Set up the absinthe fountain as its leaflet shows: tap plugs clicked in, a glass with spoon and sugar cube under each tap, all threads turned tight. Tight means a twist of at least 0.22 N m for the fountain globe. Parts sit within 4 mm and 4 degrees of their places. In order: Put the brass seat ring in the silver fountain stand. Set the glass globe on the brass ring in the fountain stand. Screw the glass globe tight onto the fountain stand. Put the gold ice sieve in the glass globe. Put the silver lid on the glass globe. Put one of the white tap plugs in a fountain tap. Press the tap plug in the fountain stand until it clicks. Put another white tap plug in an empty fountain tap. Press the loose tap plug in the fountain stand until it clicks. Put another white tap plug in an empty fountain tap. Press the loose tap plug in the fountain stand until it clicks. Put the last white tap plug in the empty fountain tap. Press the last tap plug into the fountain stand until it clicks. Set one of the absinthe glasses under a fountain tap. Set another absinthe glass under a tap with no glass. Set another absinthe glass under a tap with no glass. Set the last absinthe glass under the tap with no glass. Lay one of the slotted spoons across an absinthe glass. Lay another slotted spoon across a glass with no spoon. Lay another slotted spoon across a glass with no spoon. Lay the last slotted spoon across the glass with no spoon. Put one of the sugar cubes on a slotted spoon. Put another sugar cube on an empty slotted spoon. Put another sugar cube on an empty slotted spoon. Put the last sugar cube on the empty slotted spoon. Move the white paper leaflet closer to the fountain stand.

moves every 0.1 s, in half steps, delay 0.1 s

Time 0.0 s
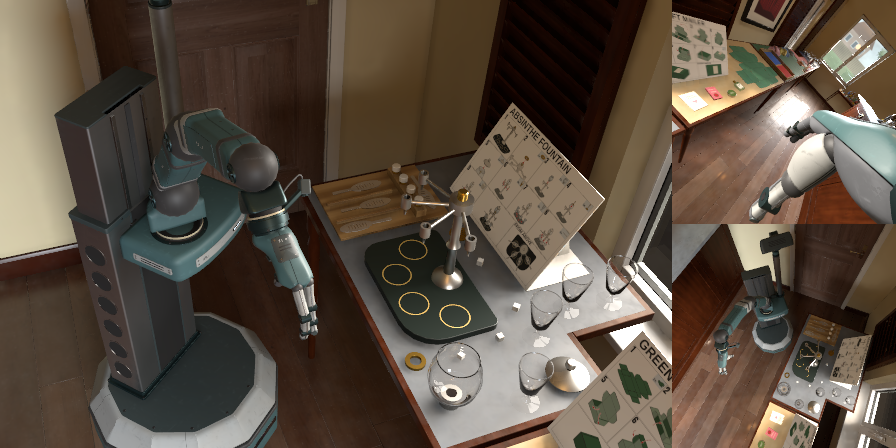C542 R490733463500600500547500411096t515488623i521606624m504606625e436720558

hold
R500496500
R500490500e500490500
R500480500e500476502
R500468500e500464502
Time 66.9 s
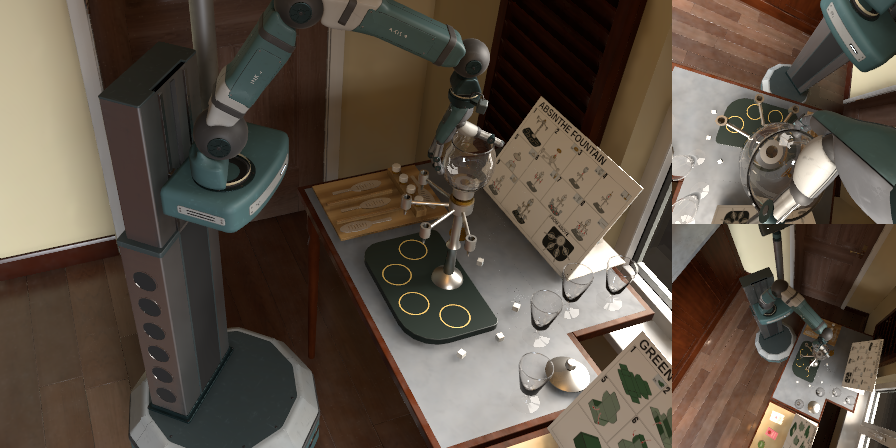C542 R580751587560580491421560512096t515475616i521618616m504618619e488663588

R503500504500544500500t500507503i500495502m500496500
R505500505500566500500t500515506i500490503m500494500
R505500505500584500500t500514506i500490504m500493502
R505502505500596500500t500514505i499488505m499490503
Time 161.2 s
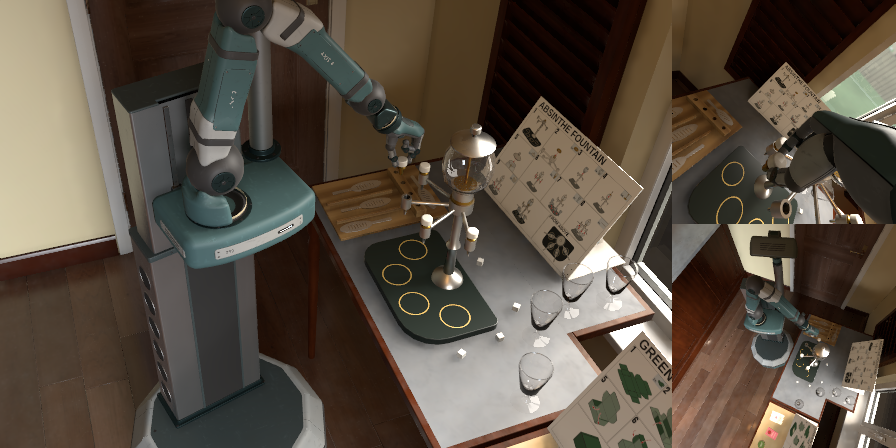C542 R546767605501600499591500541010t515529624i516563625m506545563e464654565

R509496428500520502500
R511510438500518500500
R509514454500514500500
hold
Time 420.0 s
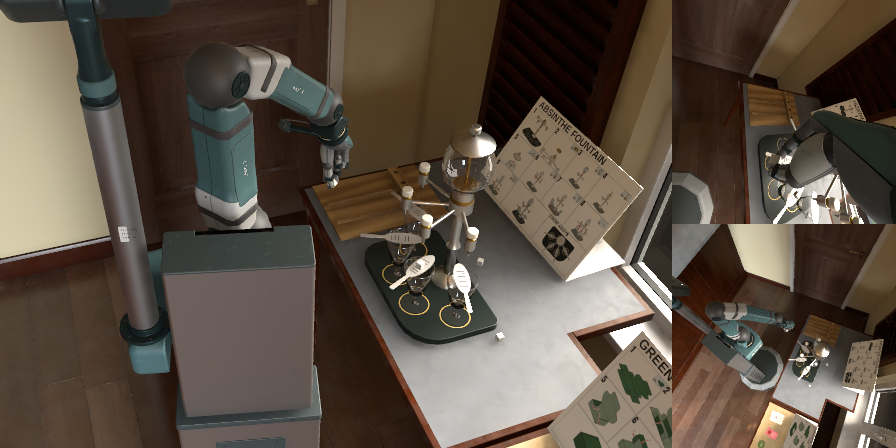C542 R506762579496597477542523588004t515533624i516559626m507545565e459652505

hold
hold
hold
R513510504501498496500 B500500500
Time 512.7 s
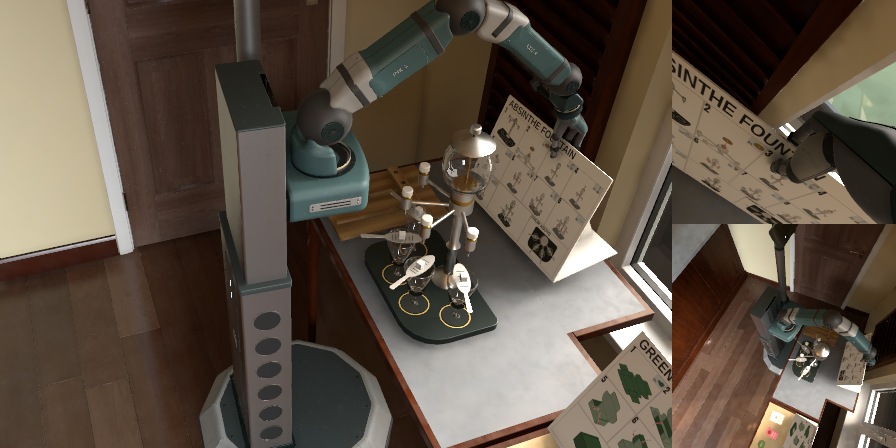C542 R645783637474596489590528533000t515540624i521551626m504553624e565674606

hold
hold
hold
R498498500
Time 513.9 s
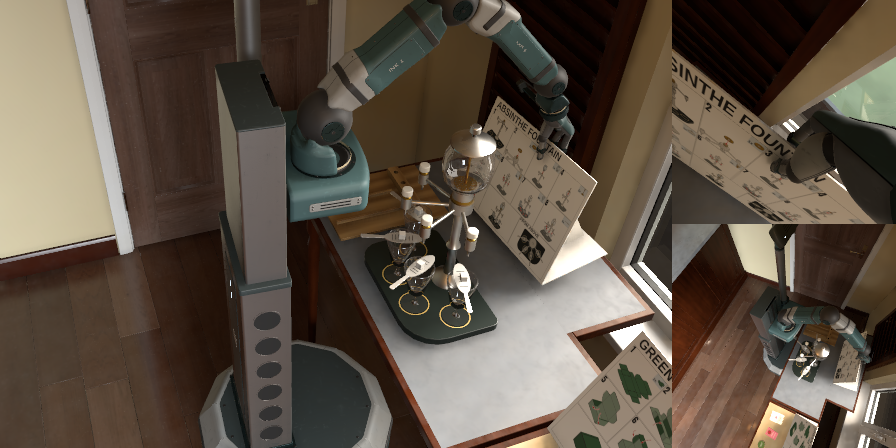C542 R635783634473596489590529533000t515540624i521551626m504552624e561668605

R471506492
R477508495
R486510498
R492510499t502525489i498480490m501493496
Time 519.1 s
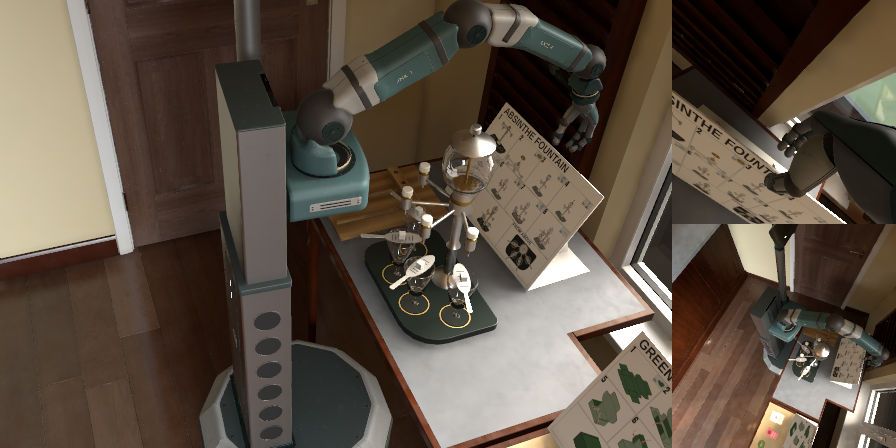C542 R649775641459590484584544532037t515521624i521573625m504573626e570682609

R469474525501494494500
R448480532503492491500
R423486540505488491500
R400492548504486489500
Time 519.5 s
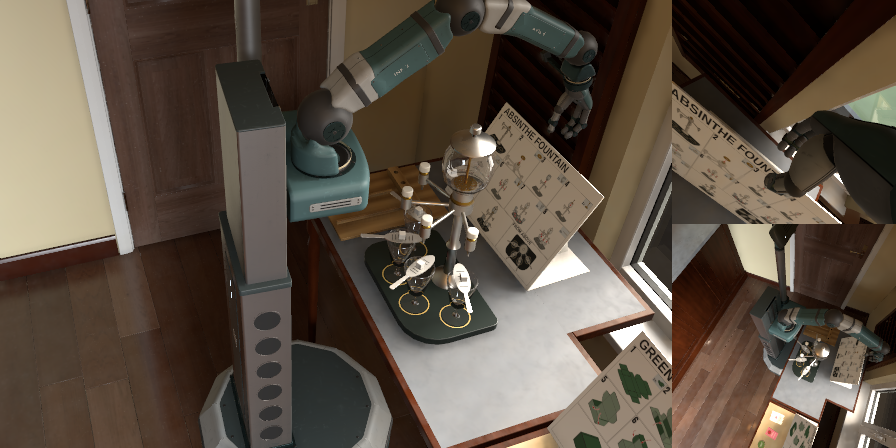C542 R643770646464592484584540536037t515521624i521573625m504573626e564674610

R385498554506482489500
R379502555506480487500
R377506555508480489500
R375506555508478489500
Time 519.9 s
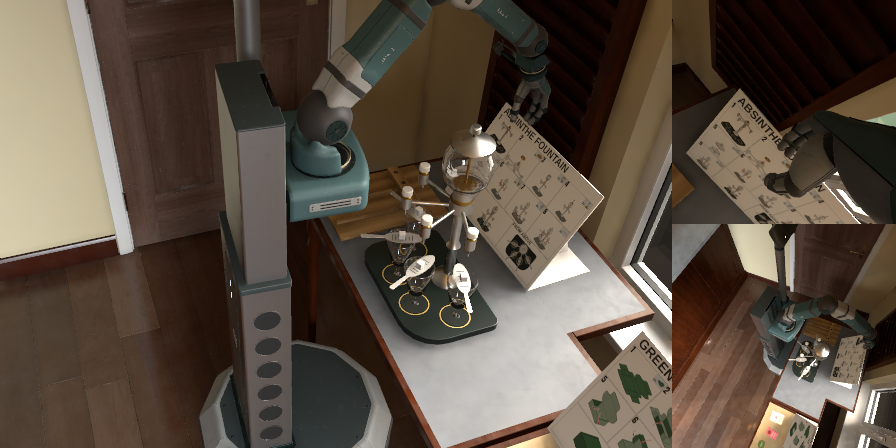C542 R620769656475595484582530549037t515521624i521573625m504573626e549660611

R375506555508476489500
R373508558509476491500
R373508558509474491500
R373508558511472490500
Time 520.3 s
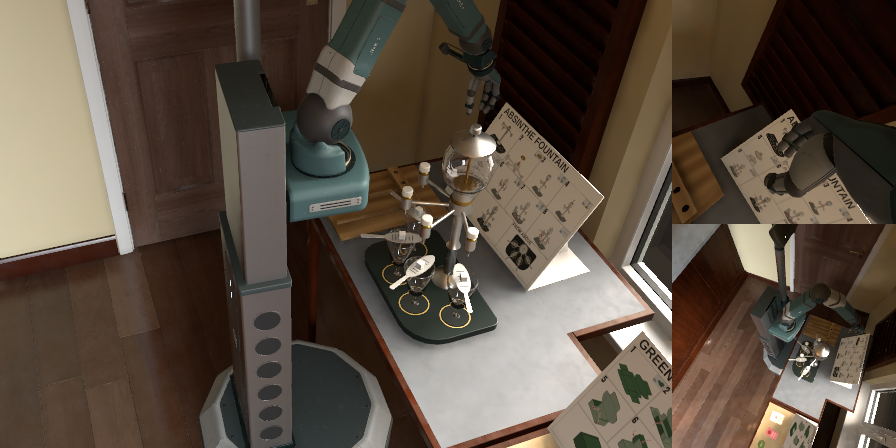C542 R594771667486598487574519564037t515521624i521573625m504573626e534651612

R373508558511472492500
R373506558511472492500
R381506554511472494500
R390506549511474494500
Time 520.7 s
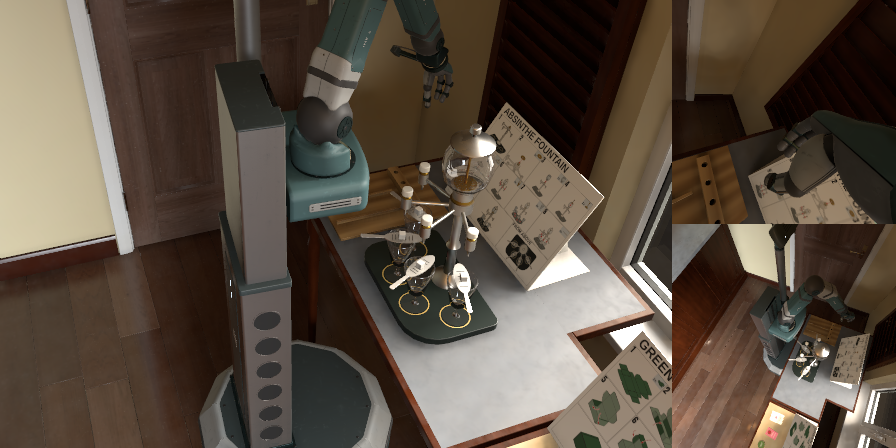C542 R567772678496600493560508580037t515521624i521573625m504573626e523648613

R411506540510478497500
R434506530506484499500
R461504520504490499500
R483502509
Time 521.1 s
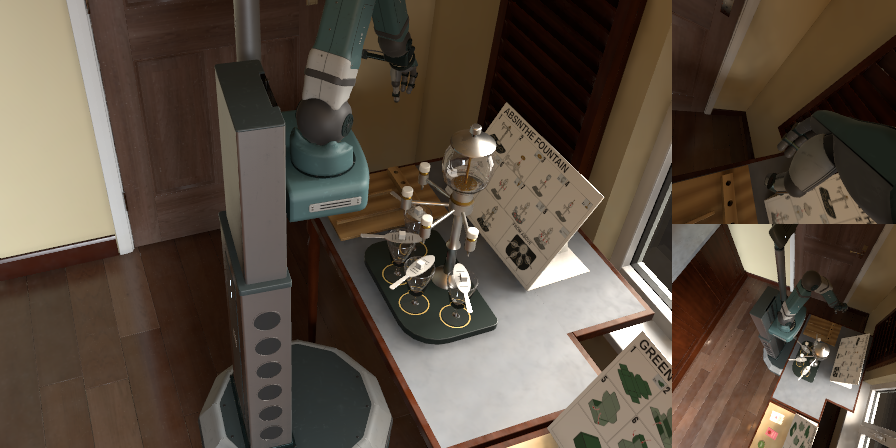C542 R549773686500600500546500589037t515521624i521573625m504573626e517647616

hold
hold
hold
hold
hold
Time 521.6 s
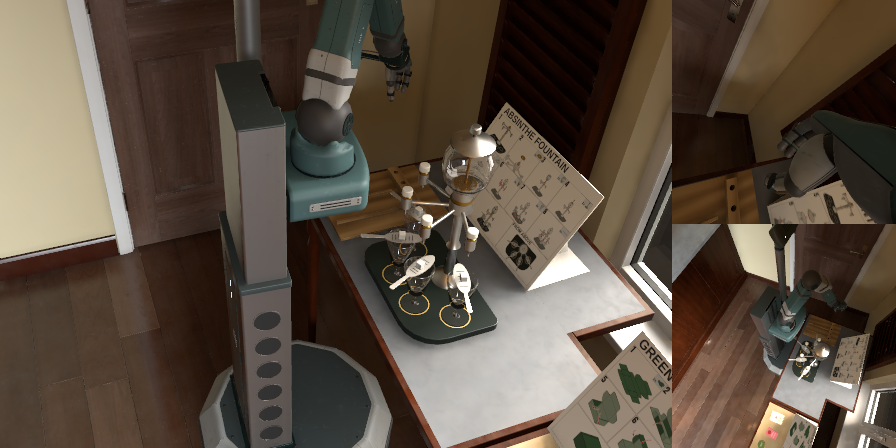C542 R547774687500600500544500590037t515521624i521573625m504573626e516647616

R498500502
hold
hold
hold
B498500500
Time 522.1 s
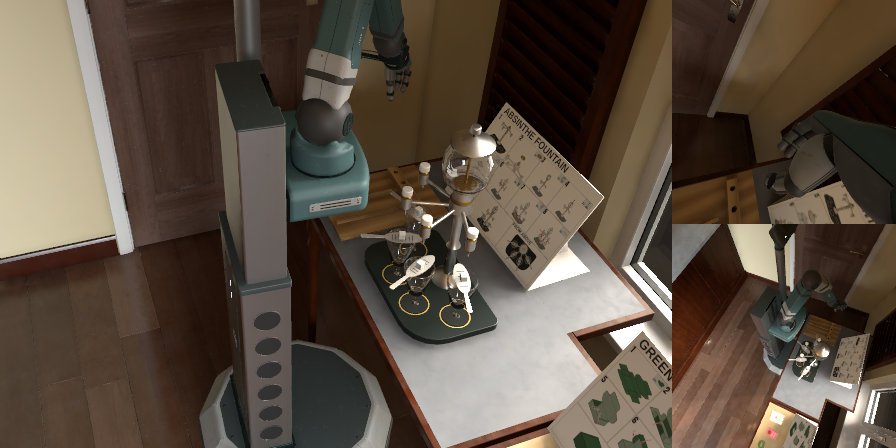C542 R547774688500600500544500590037t515521624i521573625m504573626e516647616

B490500500
B479500500
B467500500
B457500500
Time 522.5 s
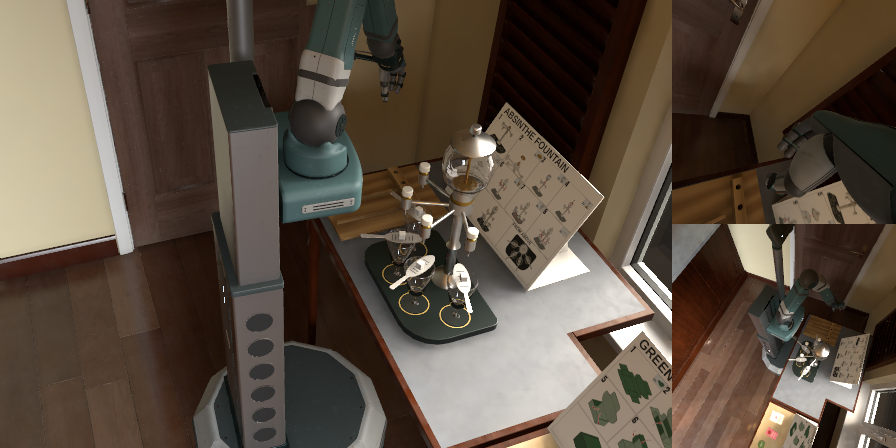C542 R541774686500600500544500590037t515521624i521573625m504573626e512647615

R498498498 B449500500
B442500500
B438500500
B436500500
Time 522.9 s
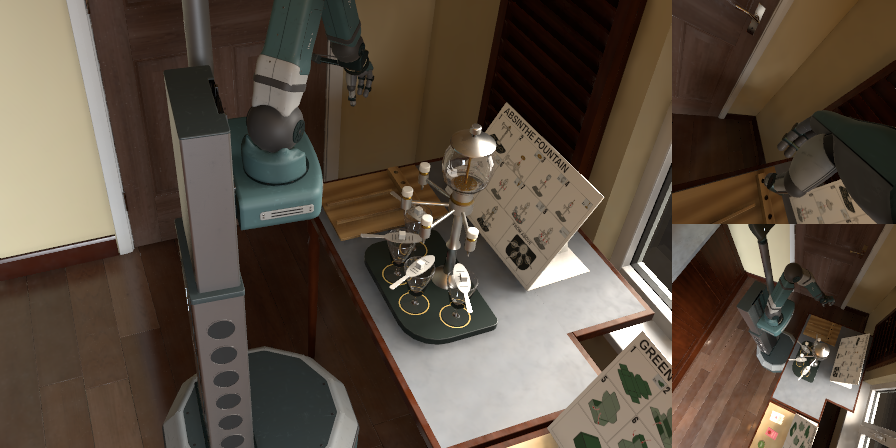C542 R518774679500600500544500590037t515521624i521573625m504573626e491647609

B435500500
R502500500 B437500500
B443500500
B450500500
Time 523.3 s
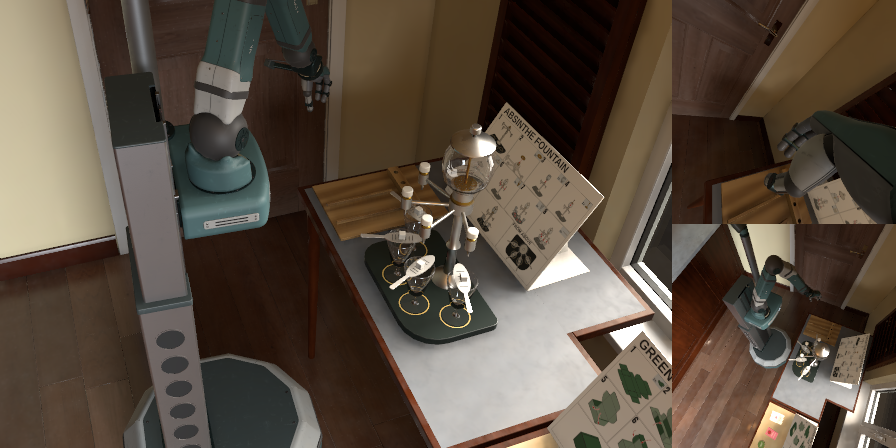C542 R491773671500600500544500590037t515521624i521573625m504573626e464647601

B458500500
B468500500
B480500500
B491500500
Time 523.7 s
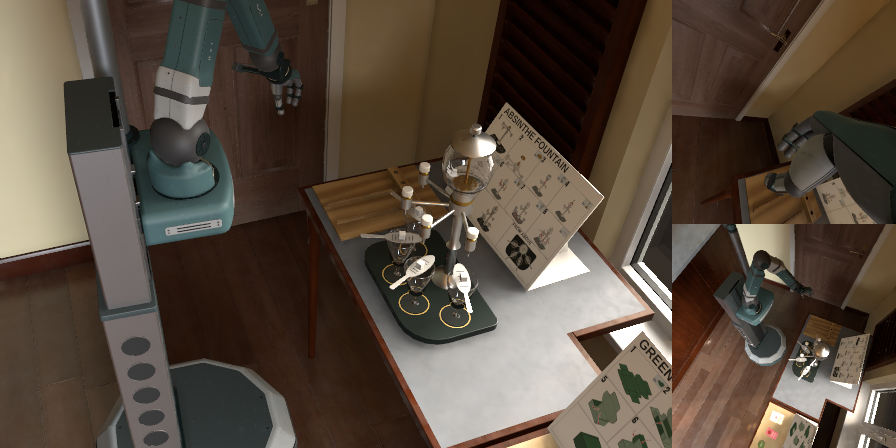C542 R475773667500600500544499590037t515521624i521573625m504573626e446647596

hold
hold
hold
hold
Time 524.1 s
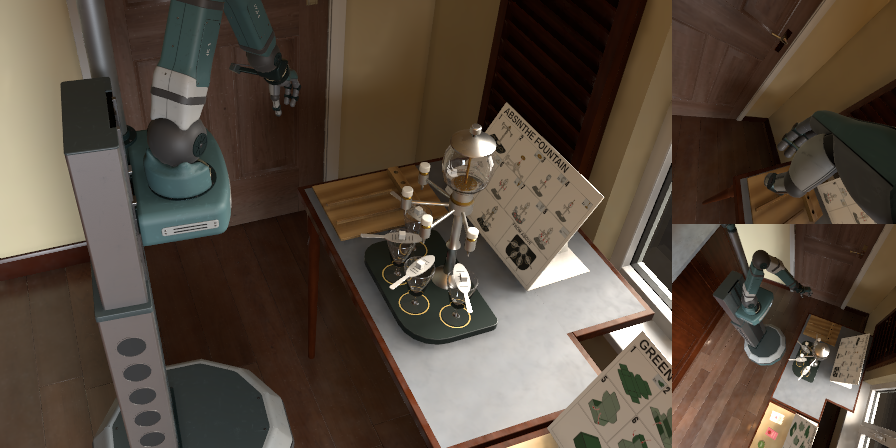C542 R475774667500600500544500590037t515521624i521573625m504573626e444647595

hold
hold
hold
hold
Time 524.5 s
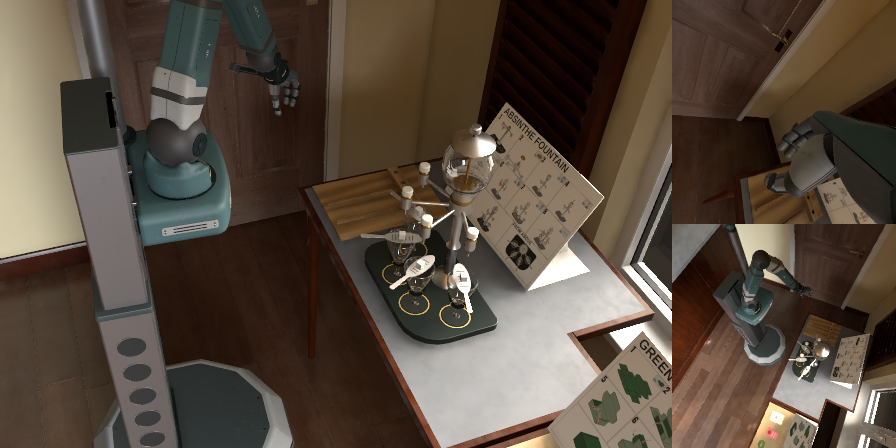C542 R474774667500600500544500590037t515521624i521573625m504573626e444647595

hold
hold
hold
hold
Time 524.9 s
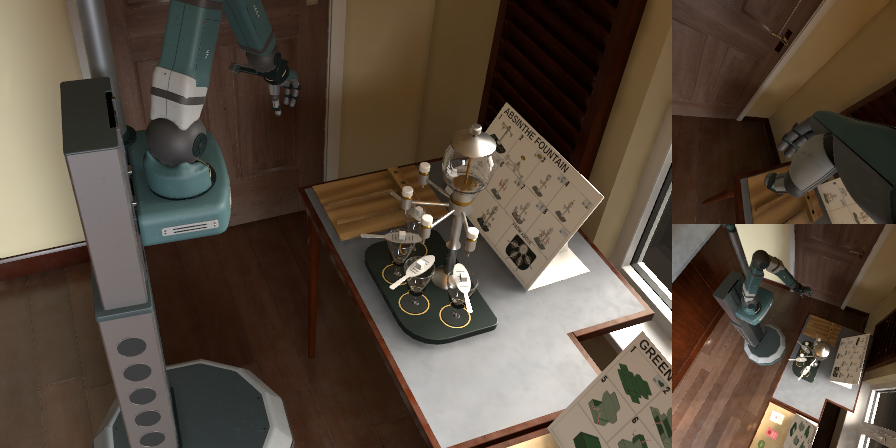C542 R474774667500600500544500590037t515521624i521573625m504573626e444647595

hold
hold
hold
hold
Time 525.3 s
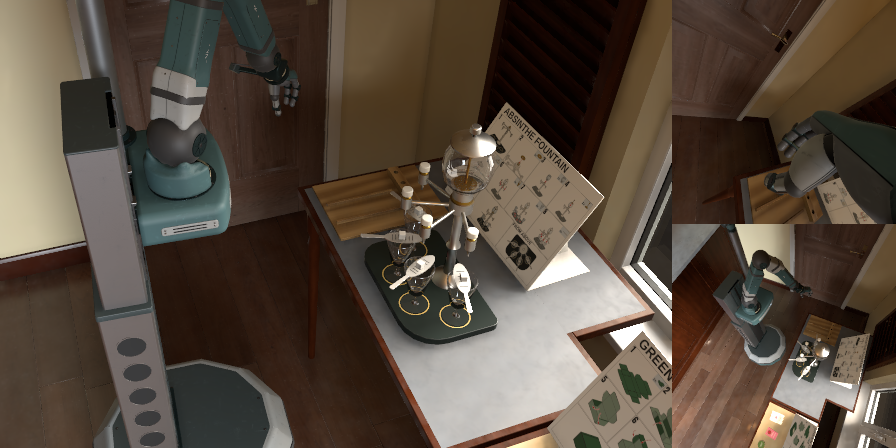C542 R474774667500600500544500590037t515521624i521573625m504573626e444647595

done
